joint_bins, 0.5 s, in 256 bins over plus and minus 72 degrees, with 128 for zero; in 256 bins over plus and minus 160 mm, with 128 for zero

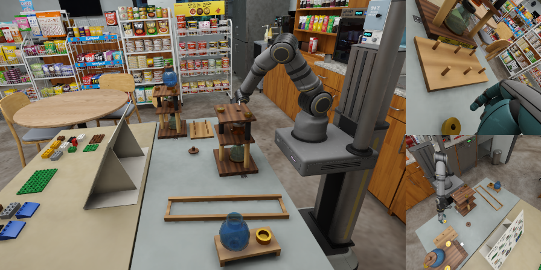R joints -6 29 -44 127 -34 -1 68, 378 -272 58, -1 0 -100, 47 -88 -1, 29, tips 13 10 104, 13 68 106, 5 36 62. Torso joints 504. Base. Camera 602 885 615, -7 -89 -46, -99 11 -5

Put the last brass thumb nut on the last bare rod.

129 131 129 127 129 125 128 91 128 128 128 128 128 128 128 128 128 128 128 128 128
